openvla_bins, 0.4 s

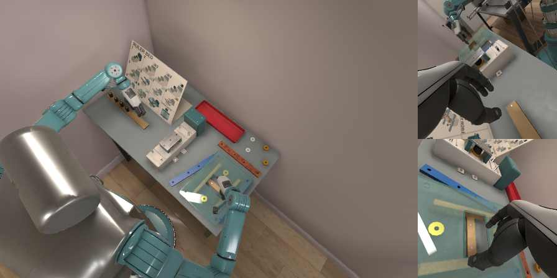R 55 230 1060, -7 45 89, -24 -88 42, 43, tips 15 6 125, 15 85 126, 6 44 74. L -355 -138 1137, -7 44 89, -75 -61 25, 34, tips 15 -22 124, 24 -72 125, 6 -72 125. Base. Camera 1120, 7 -44 -90

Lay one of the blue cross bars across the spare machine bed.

122 113 135 129 123 116 129 128 128 128 128 128 128 128 128 128 114 118 134 128 128 128 93 128 128 128 128 128 128 128 128 128 128 128 128
